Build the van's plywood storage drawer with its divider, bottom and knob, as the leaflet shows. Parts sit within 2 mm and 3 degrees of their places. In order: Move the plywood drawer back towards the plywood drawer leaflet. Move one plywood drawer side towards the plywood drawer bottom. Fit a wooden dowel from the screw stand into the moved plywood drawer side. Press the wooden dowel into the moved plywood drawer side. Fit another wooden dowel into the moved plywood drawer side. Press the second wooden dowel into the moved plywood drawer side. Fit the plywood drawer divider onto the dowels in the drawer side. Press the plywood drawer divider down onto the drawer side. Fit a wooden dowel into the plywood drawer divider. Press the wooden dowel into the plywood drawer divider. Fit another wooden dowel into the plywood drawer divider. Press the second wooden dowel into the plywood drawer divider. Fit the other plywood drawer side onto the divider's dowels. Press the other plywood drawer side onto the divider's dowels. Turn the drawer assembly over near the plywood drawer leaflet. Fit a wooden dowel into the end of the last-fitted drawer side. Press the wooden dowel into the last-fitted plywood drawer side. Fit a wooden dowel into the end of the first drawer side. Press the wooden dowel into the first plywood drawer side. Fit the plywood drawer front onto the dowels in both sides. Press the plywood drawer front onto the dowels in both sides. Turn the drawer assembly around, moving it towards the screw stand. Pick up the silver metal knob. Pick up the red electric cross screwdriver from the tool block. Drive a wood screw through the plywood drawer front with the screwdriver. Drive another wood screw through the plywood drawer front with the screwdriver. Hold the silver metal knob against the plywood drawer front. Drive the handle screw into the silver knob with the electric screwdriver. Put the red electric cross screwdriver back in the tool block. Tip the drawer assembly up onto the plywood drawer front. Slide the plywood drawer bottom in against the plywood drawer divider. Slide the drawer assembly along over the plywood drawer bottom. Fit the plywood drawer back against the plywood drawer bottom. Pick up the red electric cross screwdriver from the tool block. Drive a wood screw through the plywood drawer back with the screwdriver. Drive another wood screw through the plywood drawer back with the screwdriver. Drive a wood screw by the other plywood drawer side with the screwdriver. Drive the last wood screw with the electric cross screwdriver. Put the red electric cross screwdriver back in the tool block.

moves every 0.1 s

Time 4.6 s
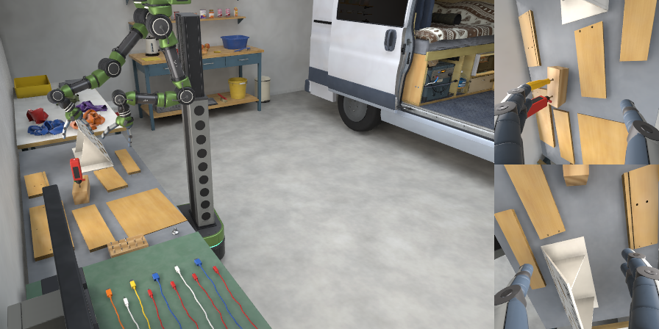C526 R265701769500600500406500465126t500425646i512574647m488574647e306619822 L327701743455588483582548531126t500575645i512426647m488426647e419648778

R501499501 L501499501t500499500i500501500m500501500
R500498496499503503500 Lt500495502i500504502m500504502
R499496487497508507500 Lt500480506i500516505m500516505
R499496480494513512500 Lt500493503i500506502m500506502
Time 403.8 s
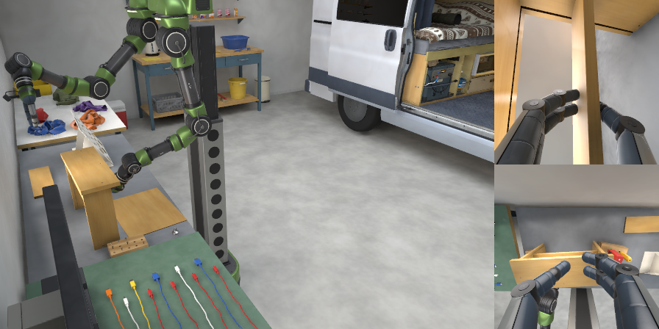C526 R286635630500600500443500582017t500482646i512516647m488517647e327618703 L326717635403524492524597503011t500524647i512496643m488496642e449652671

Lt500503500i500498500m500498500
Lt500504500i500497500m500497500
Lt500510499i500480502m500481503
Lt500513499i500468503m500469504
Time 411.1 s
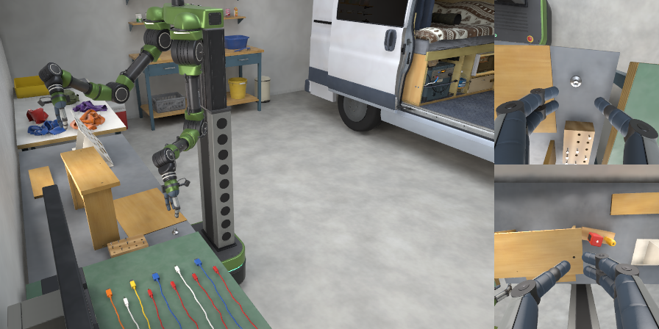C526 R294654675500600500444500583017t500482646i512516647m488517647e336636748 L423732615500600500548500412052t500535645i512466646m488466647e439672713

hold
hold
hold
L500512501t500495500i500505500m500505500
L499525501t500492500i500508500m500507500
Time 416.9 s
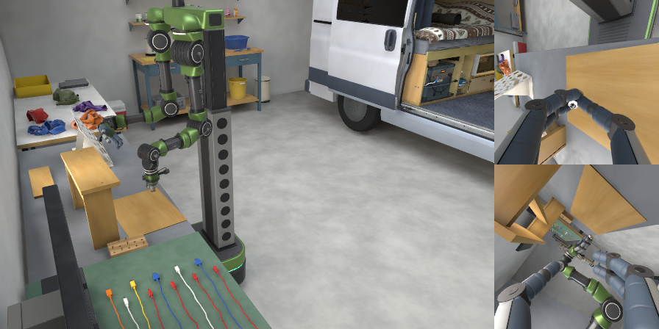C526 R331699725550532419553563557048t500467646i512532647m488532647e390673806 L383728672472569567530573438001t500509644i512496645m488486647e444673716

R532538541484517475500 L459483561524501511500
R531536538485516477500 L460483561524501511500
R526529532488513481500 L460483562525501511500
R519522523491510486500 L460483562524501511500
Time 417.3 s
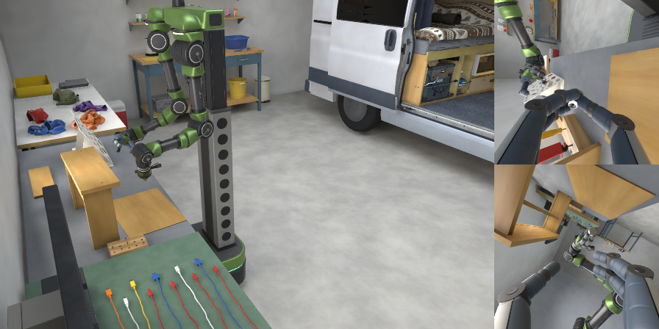C526 R341710738538505408577553535048t500467646i512532647m488532647e404671807 L369722694466543584519590461001t500509644i512496645m488486647e445673715

R511512513495506492500 L459484562524501511500
L459484561524501511500
L462485556523501510500
L466487550520501509500i500501500m500516493
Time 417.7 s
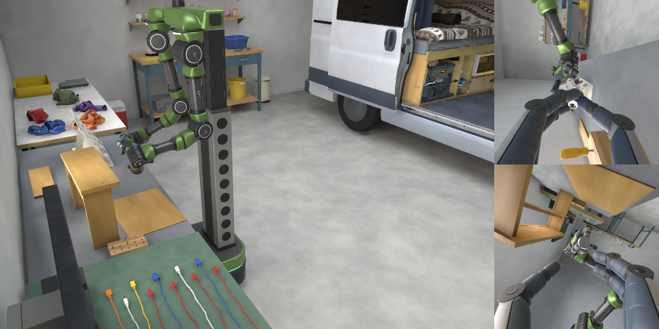C526 R342712740535500406581550530048t500467646i512532647m488532647e407671807 L356716713465517592507598484001t500509644i512496645m488486647e445673712

L474490538515500507500
L482493527511500505500
L490496516
hold
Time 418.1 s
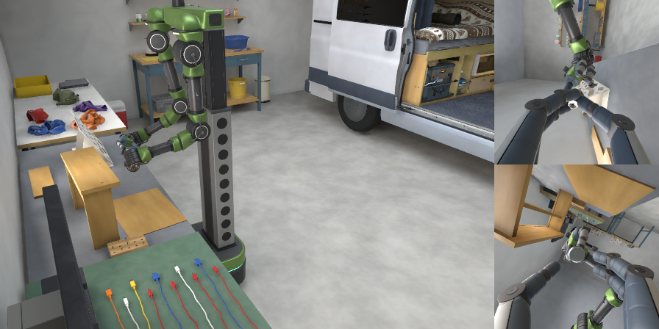C526 R342712740535500406581550530048t500467646i512532647m488532647e407671807 L349713724465501594501600499001t500509644i512496645m488486647e443673709

L499499503501499501500t500494498i500499501m500513495
hold
hold
Lm500512495
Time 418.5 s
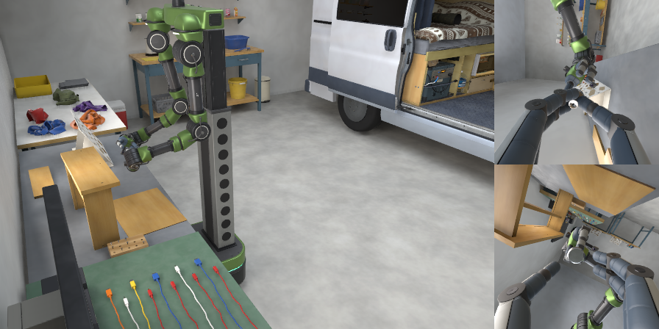C526 R342712740535500406581550530048t500467646i512532647m488532647e407671807 L348713725464500593500600500002t500510645i512495646m488486647e443673710

hold
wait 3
L500500499
hold
hold
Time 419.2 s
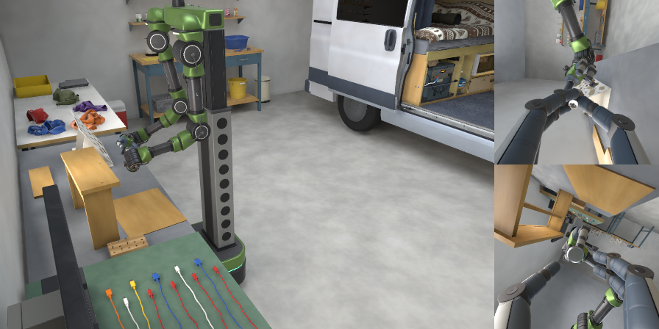C526 R342712740535500406581550530048t500467646i512532647m488532647e407671807 L348713724464500593500600500002t500510645i512495646m488486647e443673709

hold
R502501492497498498500
R504502483495497496500
R505501480495497496500
R505500483497498497500
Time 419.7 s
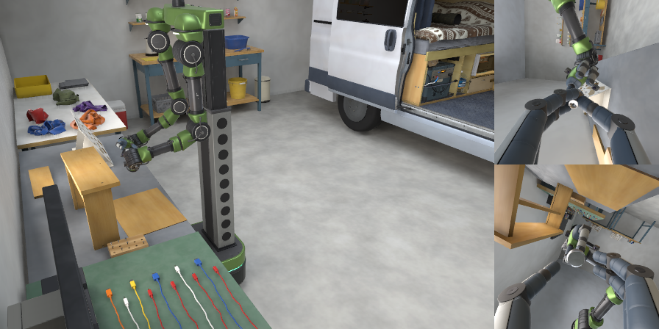C526 R343712735538495407582549531048t500467646i512532647m488532647e403672808 L348713724464500593500600500002t500510645i512495646m488486647e443673709

R505500487
R504499490
R504499494
hold
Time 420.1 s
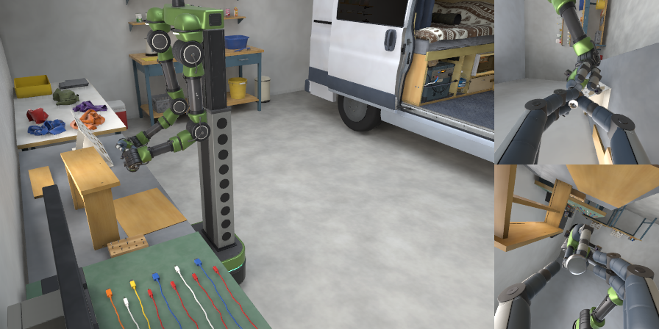C526 R344712731538493408582548531048t500467646i512532647m488532647e402672810 L348713724464500593500600500002t500510645i512495646m488486647e443673709

hold
hold
Rt500505500i500495500m500495500
hold
Rt500505500i500495500m500495500
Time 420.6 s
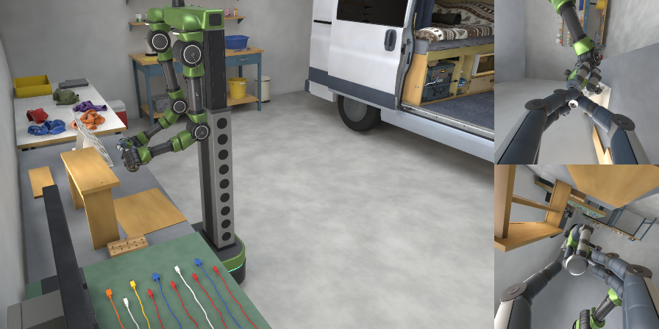C526 R345712731538493408582548531041t500470646i512529647m488529647e403672810 L348713724464500593500600500002t500510645i512495646m488486647e443673709

Rt500506500i500495500m500495500
Rt500506500i500495500m500495500
Rt500506500i500495500m500495500
Rt500506500i500495500m500495500
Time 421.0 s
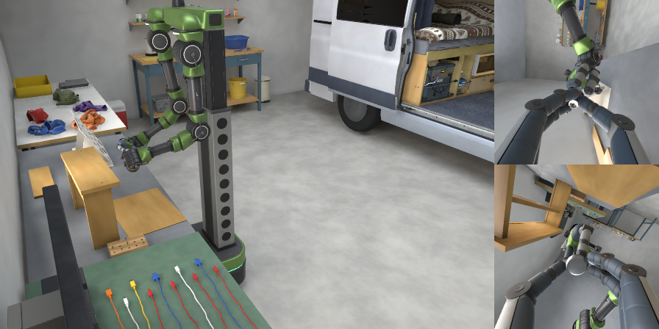C526 R345712731538493408582548531030t500476646i512523647m488523647e403672810 L348713724464500593500600500002t500510645i512495646m488486647e443673709

Rt500501500i500495500m500495500
Ri500495500m500495500 L501499501
Rt500510497i500494498m500494498
Rt500528487i500482493m500482493
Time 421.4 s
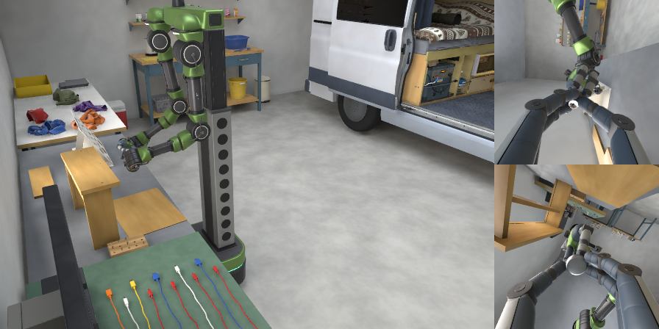C526 R345712731538493408582548531025t500477646i512519647m488519647e403672810 L348713724464500593500600500002t500510645i512495646m488486647e443673709

Rt500542474i500470485m500470485
Rt500543470i500466481m500466481
Rt500541472i500465481m500465481
Rt500540474 Lt500492497i500501500m500513495
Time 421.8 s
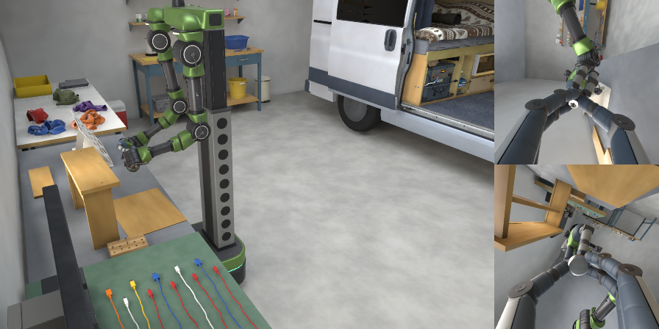C526 R345712731538493408582548531020t500482643i512520646m488519646e403672810 L348713725464500593500600500002t500510645i512495646m488486647e443673709

Ri500464481 Lt500493497i500500499m500512495
hold
Lt500491496i500501499m500513494
Lt500493497i500501500m500511496
Lt500498499m500504499
Lt500501500i500499500m500499500
Lt500502500i500497500m500498500
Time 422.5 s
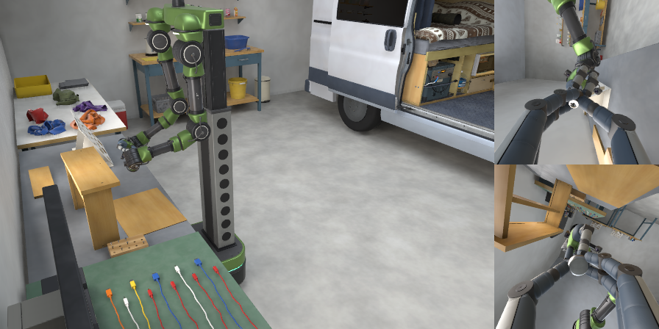C526 R345712731538493408582548531020t500482643i512520646m488519646e403672810 L348713725464500593500600500003t500511645i512495646m488485647e443673709

Lt500503500i500496500m500497500
Lt500504500i500495500m500496500
Lt500514500i500484501m500489500
R500499500t500539475i500464480 Lt500521500i500481501m500486500
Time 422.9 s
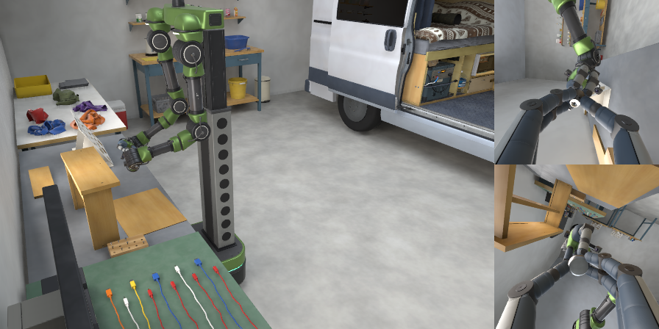C526 R345713731538494408582548531020t500482643i512520646m488519646e403672810 L348713724464500593500600500014t500516645i512488646m488480647e443673709

Lt500521500i500484501m500491500
Lt500510500m500497500
Lt500499500i500496500
hold
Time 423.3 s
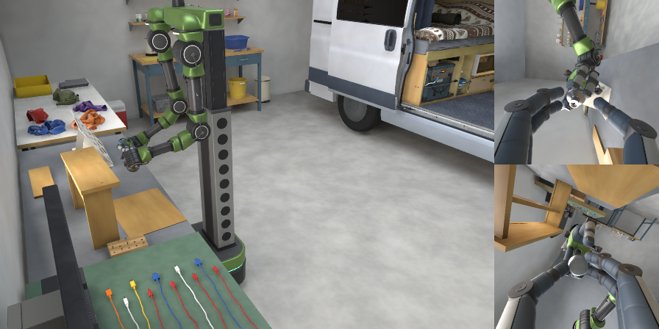C526 R344712731538493408582548531020t500482643i512520646m488519646e402672810 L348713724464500593500600500043t500533645i512473647m488472647e443673709

L502500499t500496500
L504500493
L507500485
L509499479
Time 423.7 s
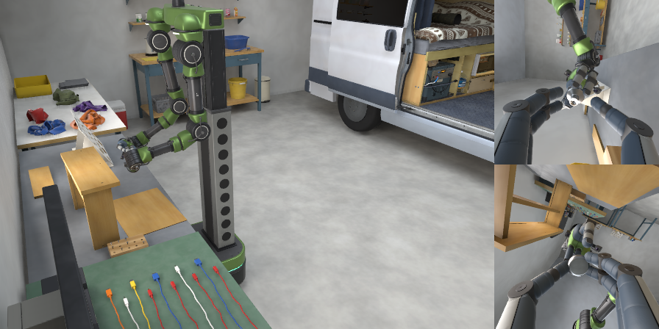C526 R344712731538493408582548531020t500482643i512520646m488519646e402672810 L349713723464500593500600500040t500529645i512472647m488472647e443673710

Rt500538476m500464480 L510499476
L509499478
L508500482
L505500489
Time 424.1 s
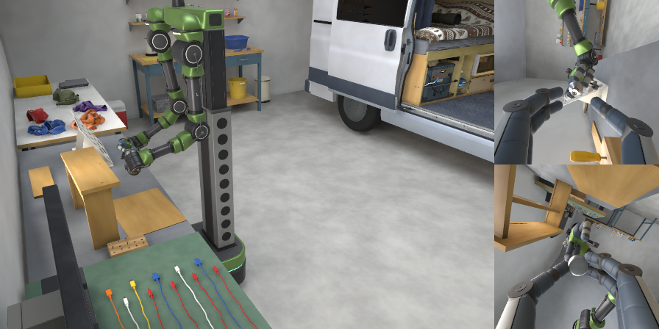C526 R344712731538493408582548531020t500482643i512520646m488519646e402672810 L352713714464500593500600500040t500529645i512472647m488472647e441674709

L503500495
L501499498
hold
hold
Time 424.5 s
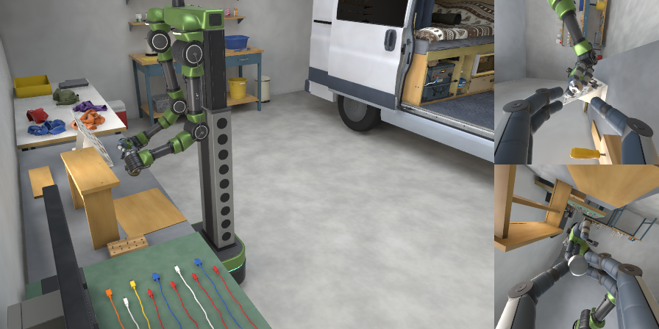C526 R344712731538493408582548531020t500482643i512520646m488519646e402672810 L353713713464500593500600500040t500529645i512472647m488472647e441674709

hold
R501504508505497502500 L505502505505496497500t500508500i500491500m500492499
R501508517510493505500 L508504508511491494500t500512500i500487500m500487499
R502515528517489508500 L509507511517486491500
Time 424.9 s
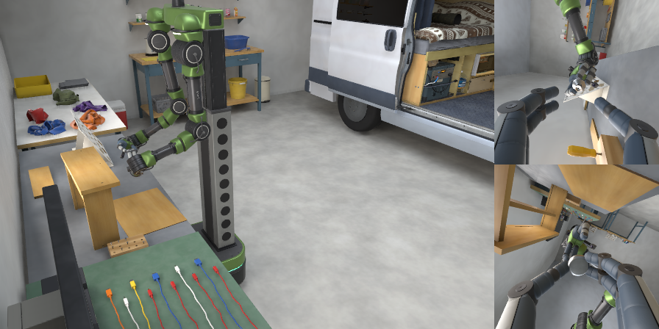C526 R345714734543502410579548538020t500482643i512520646m488519646e403672809 L354714714458494591504600508057t500538645i512464647m488464647e442673710

R502519536522485509500 L505508510522483489500m500493500
R502523541526483510500 L499508508524480487500
R501524543528482510500t500538477i500463479 L493509504525479486500
R502524543528482511500 L489509502525479486500
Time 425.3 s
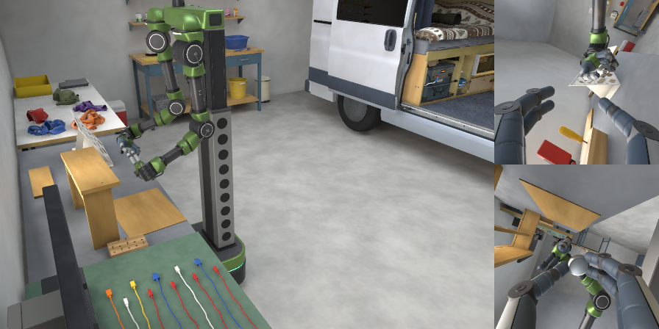C526 R345723749557533425563541566020t500482643i512520646m488519646e402672804 L352716716436478574513591538064t500541645i512460647m488460647e447673714

R502524543528482511500 L485509500526479487500
R503524543528482511500 L482508498525479487500
R503525542528482511500 L479508497525479487500
R503525542528482511500 L476508496525479486500
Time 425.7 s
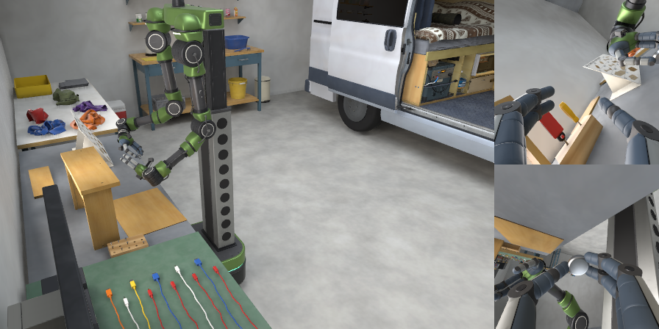C526 R346733764563562454542522588020t500482643i512519646m488519646e400672803 L345719715416471547513572568064t500541645i512460647m488460647e449673714

R503525541528482511500 L474508494526479486500
R503524540527482511500 L471508492526479486500
R503522537525483510500 L468507491525479486500
R503518530520486508500 L465507490525479487500
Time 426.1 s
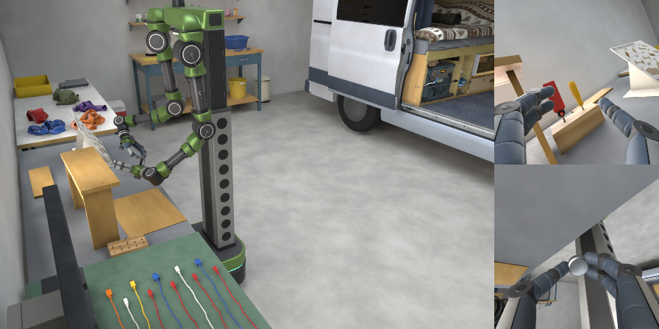C526 R347742779560579490522496598020t500482643i512519646m488519646e400672804 L334722711404477515503546589064t500541645i512460647m488460647e449673712

R502513522515490506500 L462507488525479487500
R501507512 L457506486525479487500
R501503505504498502500t500538478m500464479 L454506484525480486500
R501500501501499501500 L451505482524481487500
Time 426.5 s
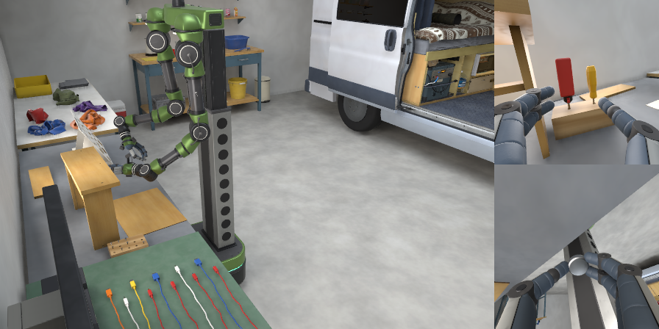C526 R347745784557582502516487598020t500482644i512519646m488519646e401672805 L318725705401493485484518597064t500541645i512460647m488460647e445673708

L451504480521483488500
L458503483516487491500
L469502487511491494500
L483501492506494497500
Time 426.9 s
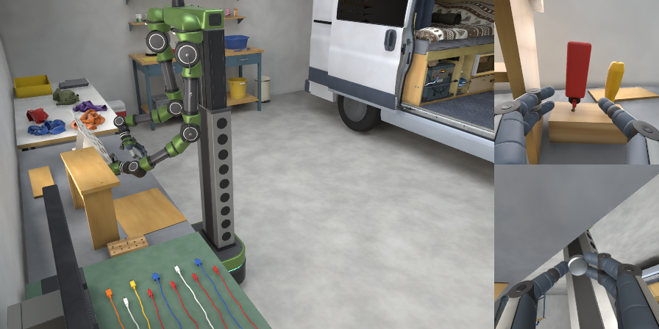C526 R347745784557582502515487598020t500481644i512519646m488518646e401672805 L304727699405507470470502595064t500541645i512460647m488460647e434674706

L493499496503497499500
L499499499
hold
hold
hold
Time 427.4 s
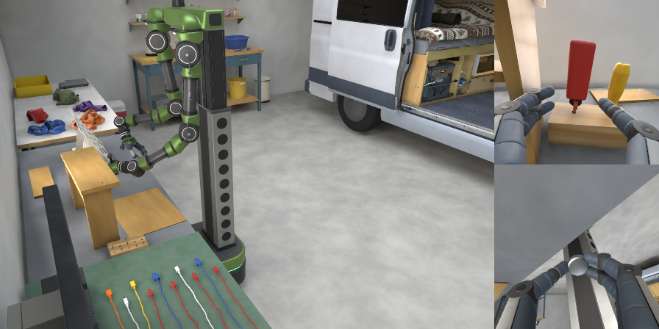C526 R347744784557582502515487598020t500481644i512519646m488518646e401672805 L303727698405508468468500595064t500541645i512460647m488460647e432674706

hold
hold
R501500500
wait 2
L492500498500500499500
L483501496499500499500
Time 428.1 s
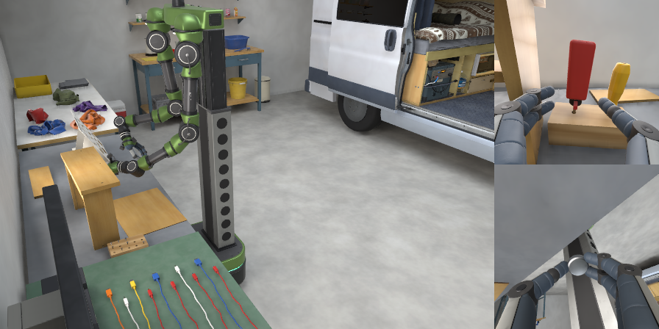C526 R347745783557582502515487598020t500481644i512519646m488518646e401672805 L302727698405508469468500595064t500541645i512460647m488460647e431673706

L478501494
L479501494
L481501494
R501499500 L482501494
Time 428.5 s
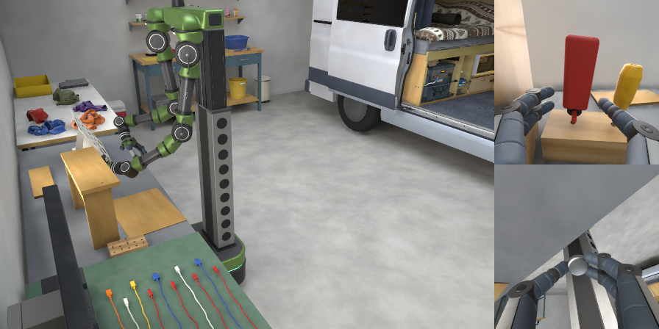C526 R347745783557582502515487598020t500481644i512519646m488518646e401672805 L294728696405509468468502595064t500541645i512460647m488460647e423672705

L483501494
L485500495
L490500497
hold
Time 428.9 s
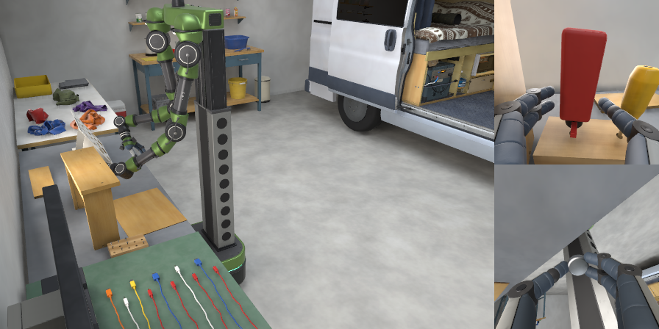C526 R347745783557582502515487598020t500481644i512519646m488518646e401672805 L289728694405508468468501595064t500541645i512460647m488460647e415671704

L499500500
hold
hold
L501499500t500496500i500504500m500504500
Lt500495500i500505500m500505500
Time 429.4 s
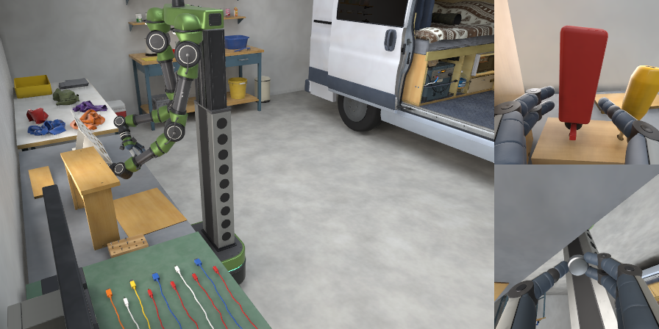C526 R347745783557582502515487598020t500481644i512519646m488518646e401672805 L288728694406509468468501595063t500541645i512460647m488460647e415671704

Lt500495500i500505500m500505500
Lt500495500i500505500m500505500
Lt500495500i500505500m500505500
Lt500495500i500505500m500505500
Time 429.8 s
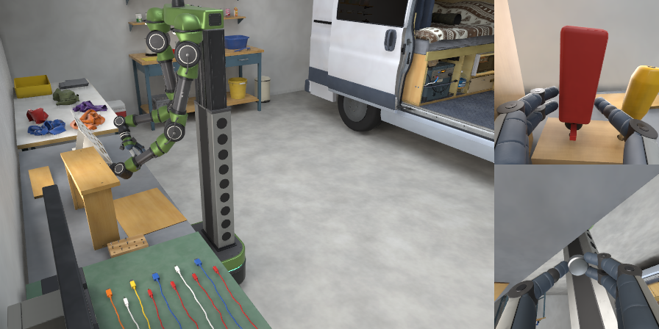C526 R347745783557582502515487598020t500481644i512519646m488518646e401672805 L288728694406509468468501595051t500534645i512466647m488466647e415671704

Lt500495500i500505500m500505500
Lt500495500i500505500m500505500
Rt500538479i500464479 Lt500495500i500505500m500505500
Lt500495500i500505500m500505500
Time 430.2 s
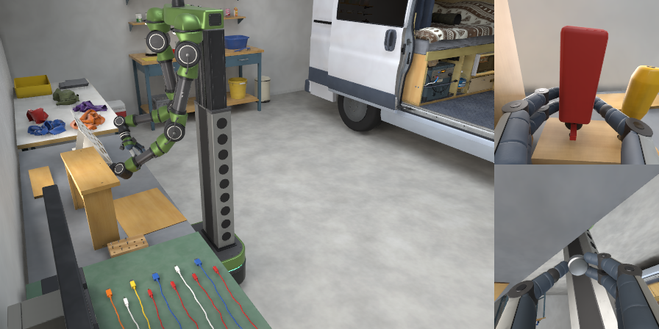C526 R347745783557582502515487598020t500481644i512519646m488518646e401672805 L288728694406509468468501595040t500529645i512471647m488471647e415671704

Lt500499500i500501500m500501500
Lt500482494i500514496m500514496
Rt500540477 Lt500466484i500527490m500527490
Lt500457474i500537484m500537484
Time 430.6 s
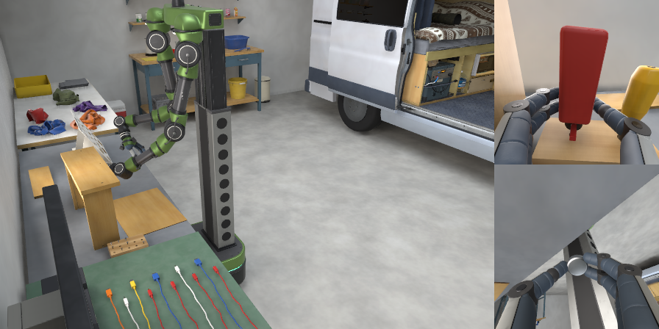C526 R347745783557582502515487598020t500480645i512518645m488517645e401672805 L288728694406509468468501595037t500526645i512473646m488473647e415671704

L501498500i500536484
L501490500t500459476i500538483m500538483
L501481500
L501472500
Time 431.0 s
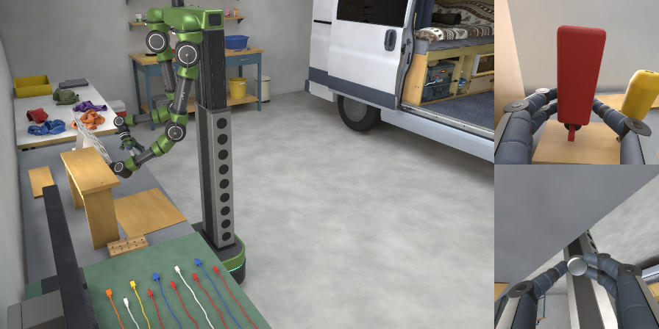C526 R347745783557582502515487598020t500480645i512518645m488517645e401672805 L288726694406509468468501595035t500524644i512473646m488472646e417671704

L502468500
L502466500
L502466500
L502464501
